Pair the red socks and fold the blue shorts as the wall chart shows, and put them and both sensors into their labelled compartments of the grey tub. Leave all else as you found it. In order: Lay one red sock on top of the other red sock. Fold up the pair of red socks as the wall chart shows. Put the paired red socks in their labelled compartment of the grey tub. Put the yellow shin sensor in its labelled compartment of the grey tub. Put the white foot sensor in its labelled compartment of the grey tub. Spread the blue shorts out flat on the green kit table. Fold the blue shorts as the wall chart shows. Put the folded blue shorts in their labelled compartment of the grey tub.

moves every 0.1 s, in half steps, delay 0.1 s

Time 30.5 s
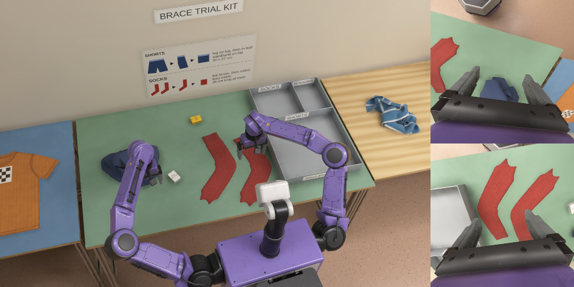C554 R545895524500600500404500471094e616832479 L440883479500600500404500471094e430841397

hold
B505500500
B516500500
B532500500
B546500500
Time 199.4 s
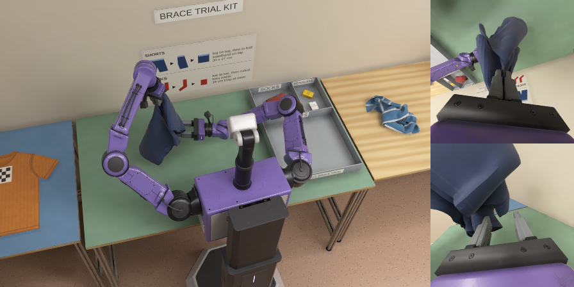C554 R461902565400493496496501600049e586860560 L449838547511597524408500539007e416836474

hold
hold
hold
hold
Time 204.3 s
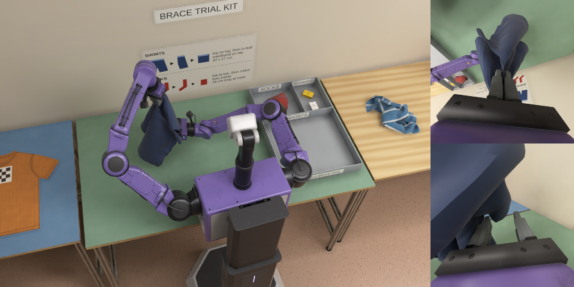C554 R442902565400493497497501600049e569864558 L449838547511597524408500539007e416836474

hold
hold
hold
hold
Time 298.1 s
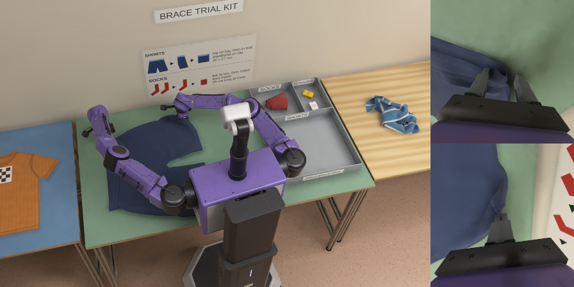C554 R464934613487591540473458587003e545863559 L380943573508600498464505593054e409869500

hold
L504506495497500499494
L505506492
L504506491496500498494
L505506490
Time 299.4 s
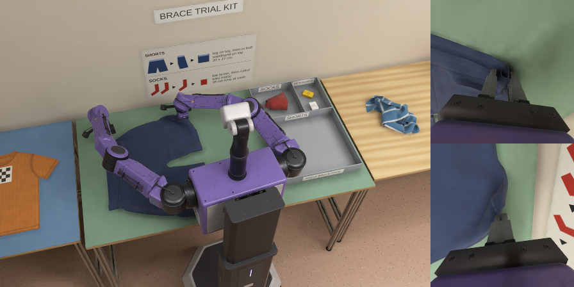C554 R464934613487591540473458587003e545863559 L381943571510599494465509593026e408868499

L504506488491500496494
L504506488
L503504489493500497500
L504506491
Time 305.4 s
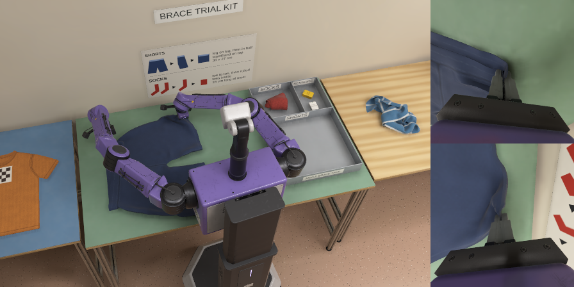C554 R464934613487591540473458587003e545863559 L382943569512599489465514593008e409868500

R503460486 L495480496508502505500
R504450483 L497472495511502507500
R505440478 L497466495514502508500
R507436474 L496466493514502508500
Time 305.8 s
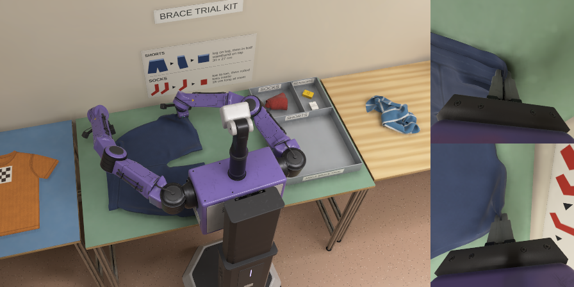C554 R464929611487591540473458587003e547859560 L381941568510599492466511593007e406865497

R508430471 L496468493513502506500
R507430470 L496468490513502506500
R508432467 L498468489514502508500
R509434466 L499466487514504508500
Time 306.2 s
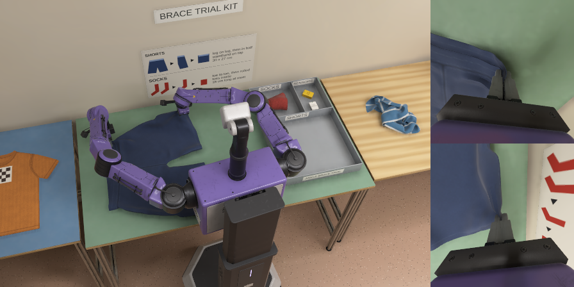C554 R465919607487591540473458587003e550851560 L381936567506600500466502594007e403861489

R510436463 L499466484517504508500
R510438459 L499468484517504508500
R512438450 L498468482517504508500
R513436445 L498468482517504508500
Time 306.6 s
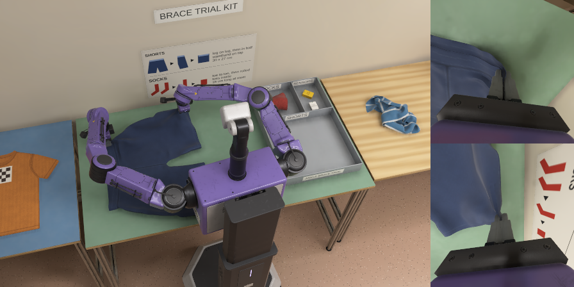C554 R466908601487591540473458587003e553844558 L381930565501600509468492595007e399858480

R516436438 L500468481516504507500e484506437
R516436436 L500470481516504507500
R516438436 L500470481516504507500
R516440436 L500474481514504508500
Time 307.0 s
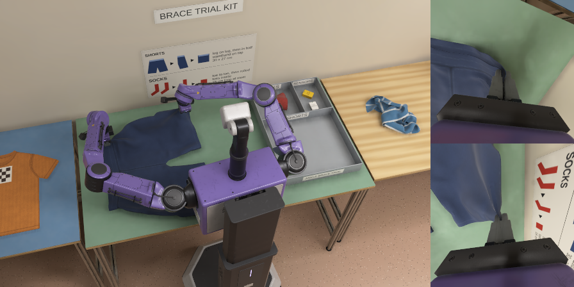C554 R469898592487591540473458587003e558836556 L380925562497598518471482594007e397858470

R514446439 L501474483514504508500
R515452444 L502480485511504507500
R511462453 L502482487510504505500
R509470461 L501488490
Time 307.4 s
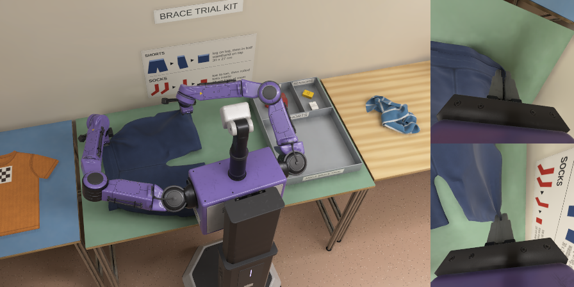C554 R471889582487591540473458587003e561829553 L380921559493596526474473593007e395859462

R506482475 L499492494506502501500
L498496497503500501500
R501496497
hold
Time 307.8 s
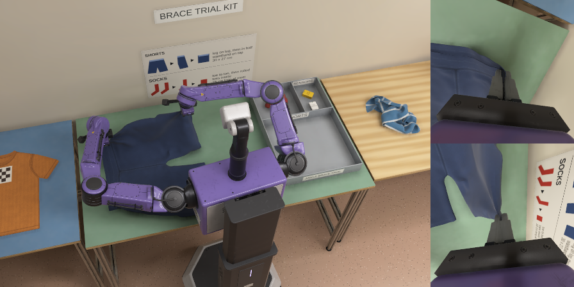C554 R472885577487591540473458587003e562826551 L380920558492595530476469592007e395860458

hold
hold
hold
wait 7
B495500500
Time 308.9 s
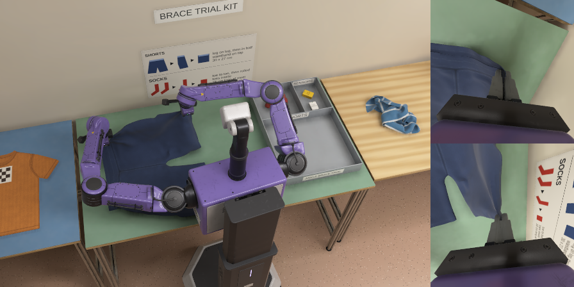C554 R472885577488591540473458587003e562826551 L380920558492595530475469592007e395860458

B484500500
B469500500
B455500500
B444500500
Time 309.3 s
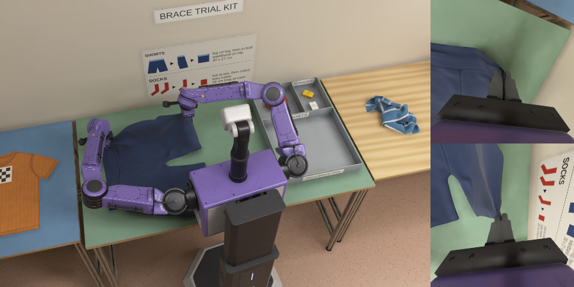C554 R473886573488591539473459587003e564826546 L382921553493595529475470592007e397860453

B437500500
B436500500
B439500500
L501500502 B446500500
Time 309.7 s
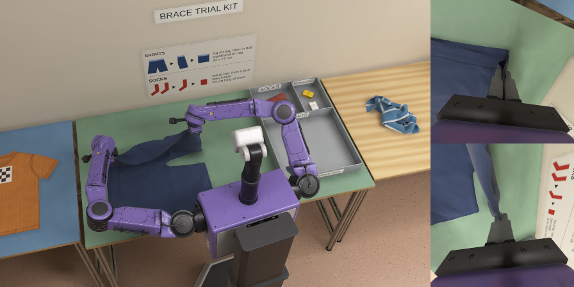C554 R482885548487591540473458587003e572826523 L390920529492595530475469592007e405860430

B456500500
B469500500
B485500500
hold
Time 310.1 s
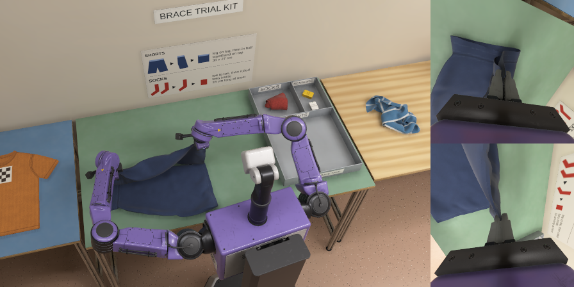C554 R488884530487591541473458586003e579826505 L397919511492595530475469592007e411860412

hold
hold
hold
hold
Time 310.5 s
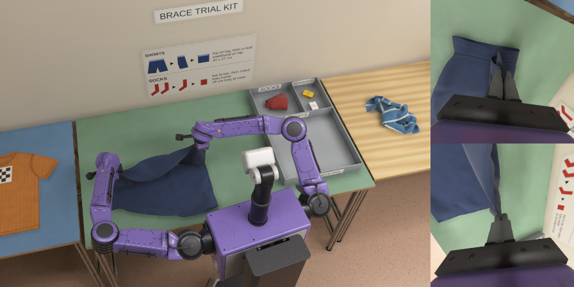C554 R488885531488591540473458587003e579826505 L397920512492595529475470592007e411860412

hold
R502506492 L501502497
R506514480 L501504494503502501500
R511520465503500501500 L503504489506504501500
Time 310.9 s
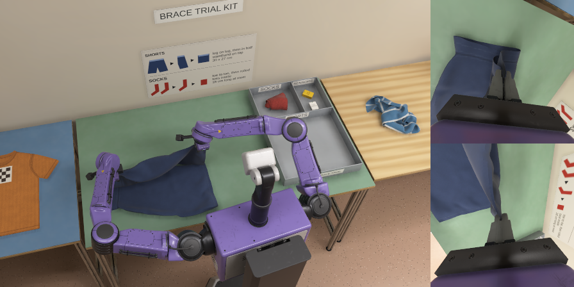C554 R488885530488591540473458587003e579826504 L397920511492595530475469592007e411860412

R515524453 L503504486508504502500
R517530447504500502500 L503504482509504504500
R516534443504500502500 L503508482511504503500
R517540440 L502510480511506503500
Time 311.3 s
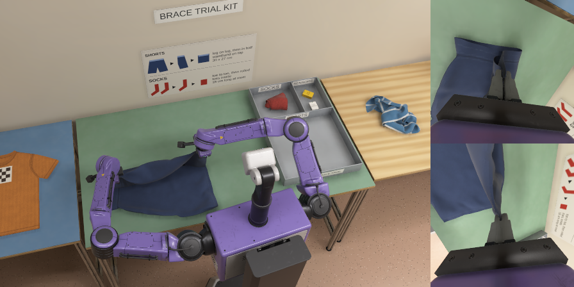C554 R490889523487590541473457586003e580826504 L397920509492594533477466591007e411862408

R517542437504500500500 L502510480511506503500
R519544436504502500500 L502510480511506503500
R519544439 L502510480511506503500
R517546444503500501500 L503512482511506503500
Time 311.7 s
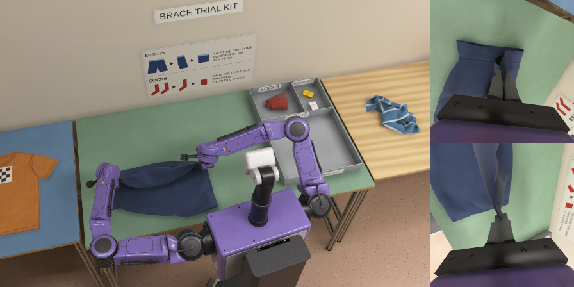C554 R493895514487589544474454585003e581825504 L398922506492592539481460590007e411867401

R516546450503500501500 L503512482511506503500
R515548456 L501512483508506502500
R514548458503500501500 L501514483508506502500
R513552461 L501516483508504502500
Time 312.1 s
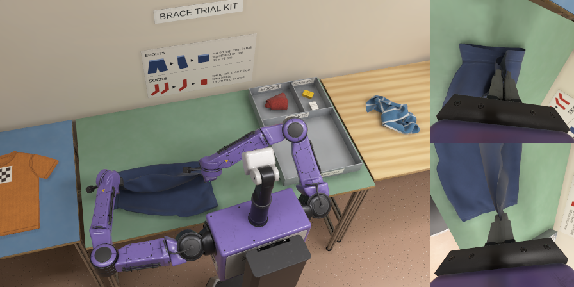C554 R496903505487588545474453584003e579825504 L398924503492589545484454588007e412871395

R513556461 L502518485510504501500
R513560464501500502500 L501518483510504501500
R513564464501500502500 L501520483510506501500
R512564467503500501500 L499520484510506501500
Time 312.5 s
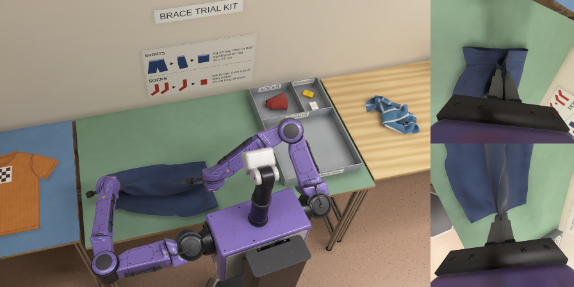C554 R498912499486588546474452584003e575827504 L398927500492586550487450586007e414874390

R513564468503500501500 L499522484510506501500
R513562468503500501500 L499520487510506501500
R514558473 L499520487508504502500
R511552476 L500518488508504502500
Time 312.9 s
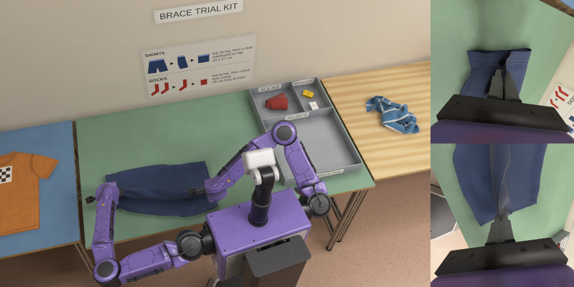C554 R500922494486587547475451583003e570831504 L398930498494584555490445583007e415878385

R509548480 L500516488
R507540484 L499514491504504500500
R506532487501500502500 L500512493504502500500
R505520492
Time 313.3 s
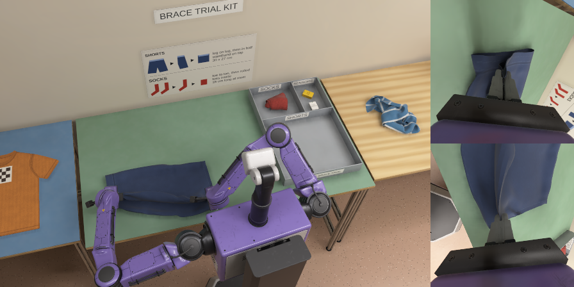C554 R501931490486587548475450583003e565834503 L398933496494581558492442581007e417880382

R502510496
hold
hold
hold
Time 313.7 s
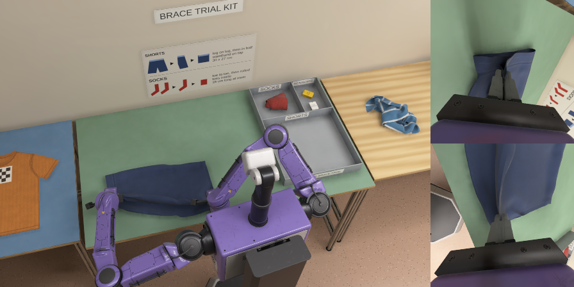C554 R502933489485586548475450583003e564835503 L398934495495581559493441580007e417881381

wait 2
R502504499 L499504498
R502508499 L499508498
R501512497 L500510496
R501512497500500500510 L500510496500500500496
R501508497500500500506 L501506494500500500497
